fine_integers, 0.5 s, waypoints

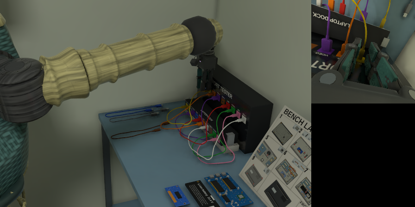R 976 -289 167, 0 0 -100, 60 80 0, 20. Base. Camera -471 -927 862, 76 47 -45, 53 -85 2
97561,-28942,16718,9941,29785,69,1998,0,0,0

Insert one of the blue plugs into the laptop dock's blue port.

96862,-22386,18314,9985,29832,35,2001,52,0,3
